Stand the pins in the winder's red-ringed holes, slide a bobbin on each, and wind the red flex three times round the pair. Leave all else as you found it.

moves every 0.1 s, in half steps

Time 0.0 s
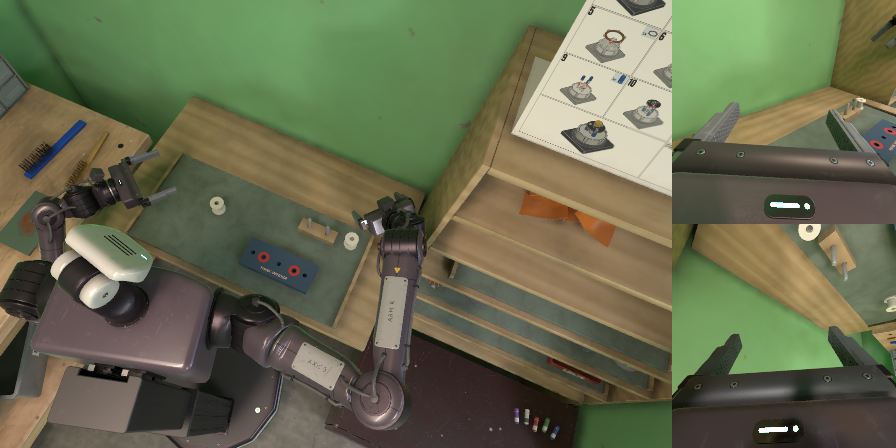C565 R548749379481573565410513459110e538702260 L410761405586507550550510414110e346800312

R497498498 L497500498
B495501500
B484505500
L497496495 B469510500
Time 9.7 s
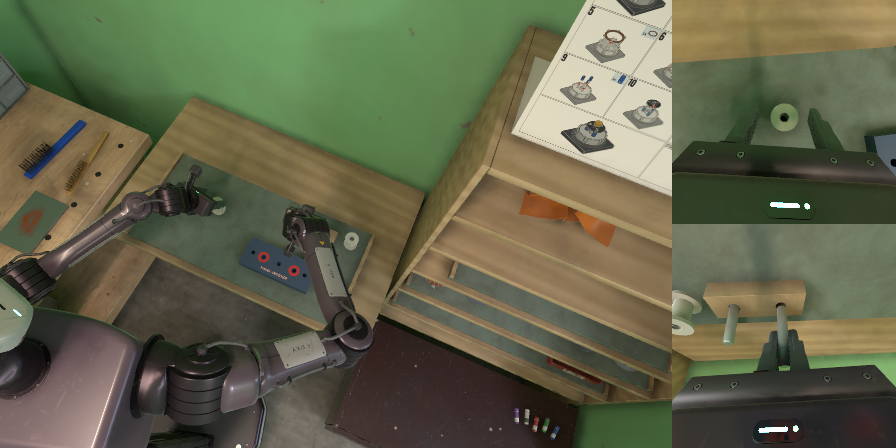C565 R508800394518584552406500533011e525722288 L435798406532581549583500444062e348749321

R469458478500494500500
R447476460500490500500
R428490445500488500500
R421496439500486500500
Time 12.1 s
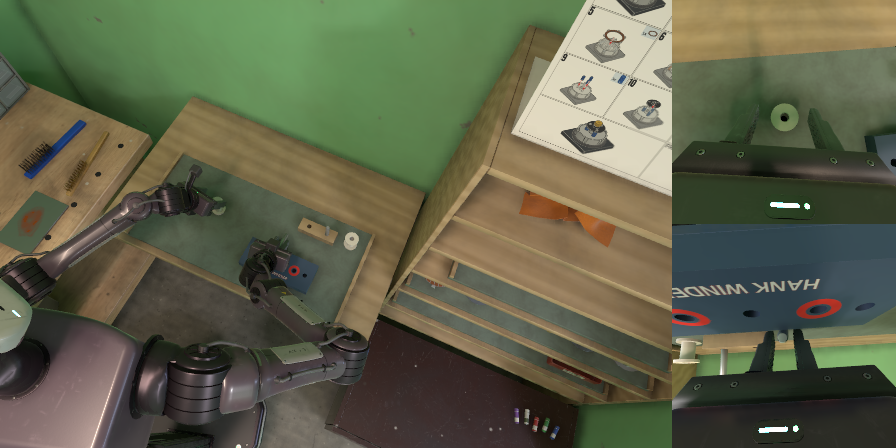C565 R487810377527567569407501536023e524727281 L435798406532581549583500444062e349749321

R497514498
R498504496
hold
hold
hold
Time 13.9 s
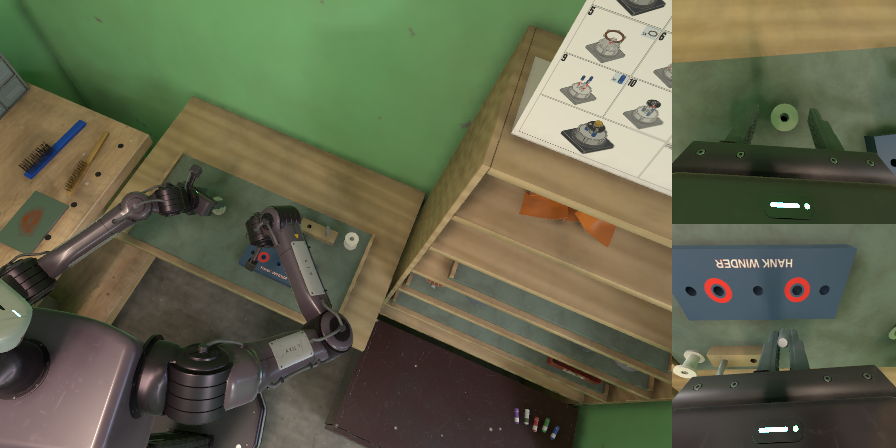C565 R481800371508597522405501532011e515732293 L435798406532581549583500444062e349749321

R477490481463498511500e508408593
R479490478459498513500e497402590
R477488477458498515500e479408588
R476488476458498515500e462420583
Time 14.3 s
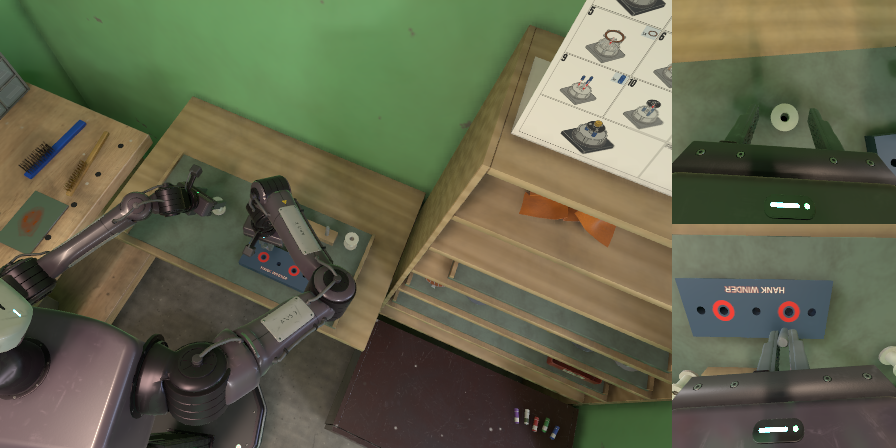C565 R476799367498600492405501530011e515712312 L435798406532581549583500444062e348749321

R482494481464498513500e455444569
R487508487475500508500e456480549
R491512493486500504500
hold
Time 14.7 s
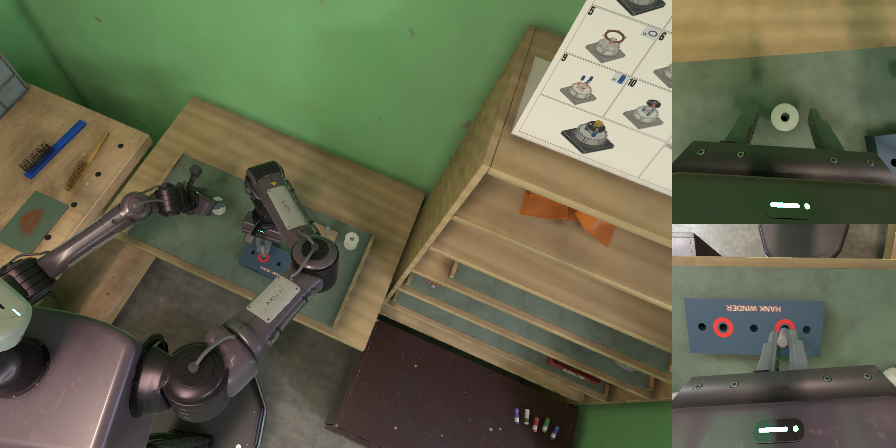C565 R474800364491596472404500530011e508706322 L435798406532581549583500444062e348750321

R498500496
hold
hold
hold
hold
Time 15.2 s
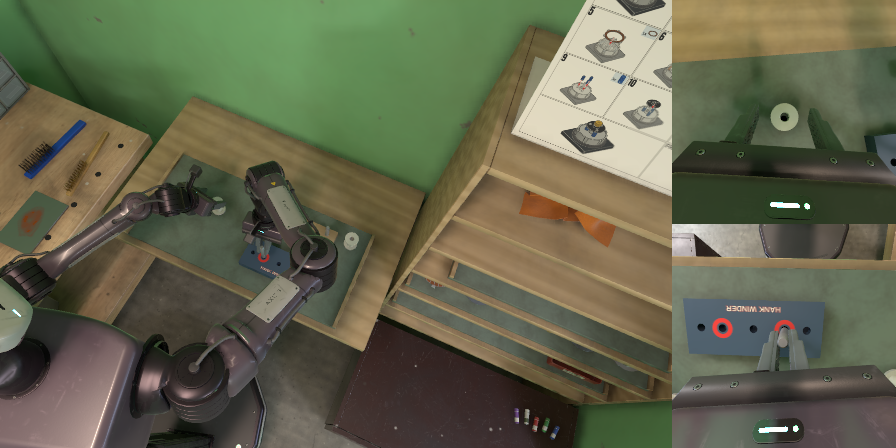C565 R474800364491596472404500529011e508706322 L435798406532581549583500444062e348750321

R498500499
hold
hold
hold
R497498495
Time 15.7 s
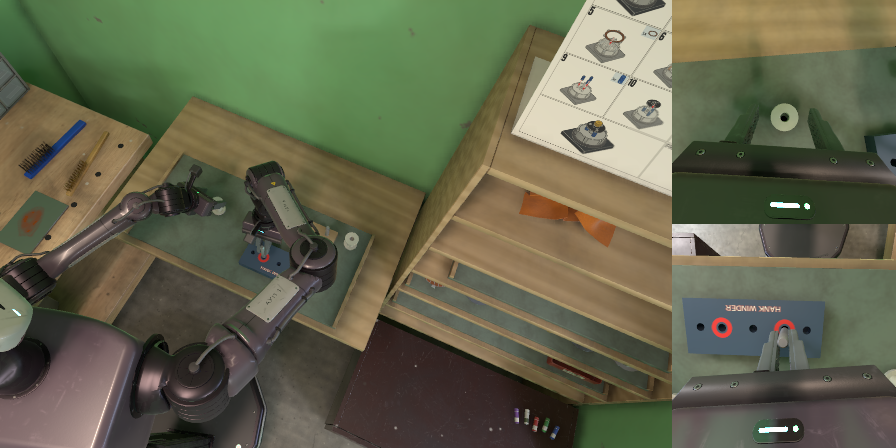C565 R474800364491596472404500529011e507706322 L435798406532581549583500444062e348750321

R497500495
R497504495e493494505
R498506496e490488513
R497506498e490492510
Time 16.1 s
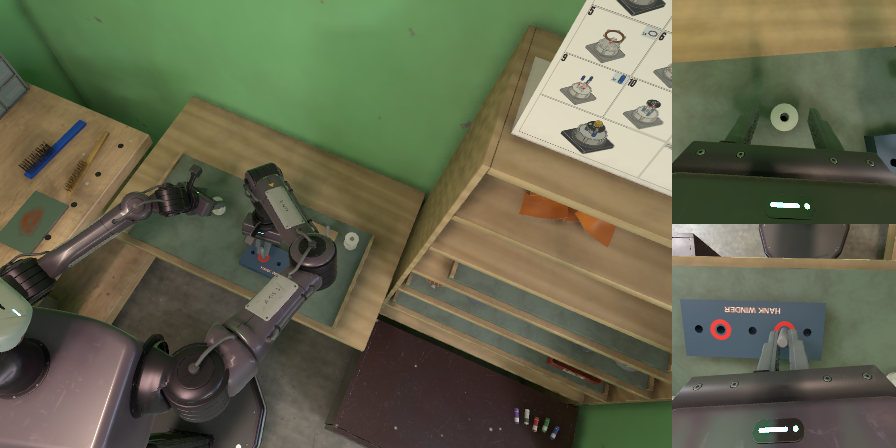C565 R474802364492596472404500529011e507705322 L435798406532581549583500444062e348749321

R497508498e491498505
R497508498e488496511
R498508499e489496507
R497506498e489500507
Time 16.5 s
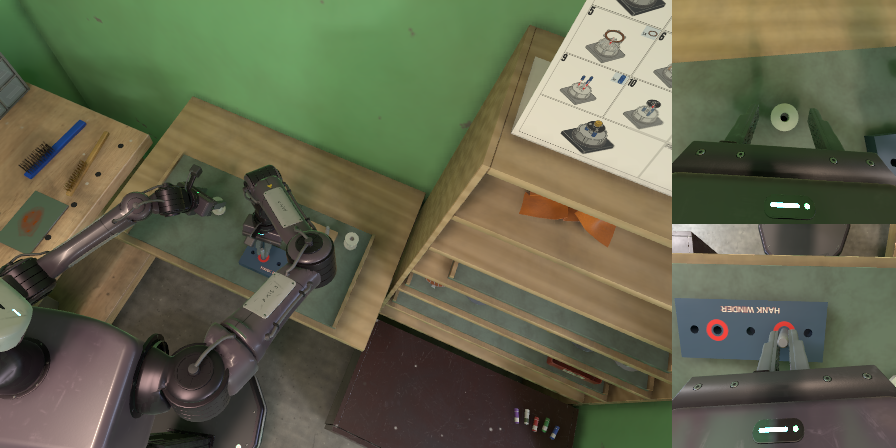C565 R474804364491596472404500529011e506704323 L435798406532581549583500444062e348749321

R498506496e488498511
R500508497e488496511
R498508499e488498508
R497506498e488498508
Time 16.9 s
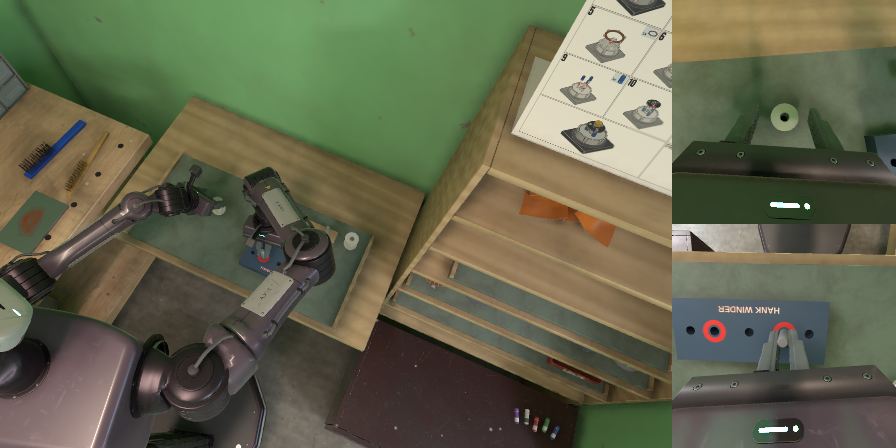C565 R474806364491596472404500529011e506703324 L435798406532581549583500444062e348750321

R497506498e488498508
R498508496e491500505
R498498499e493504505
hold
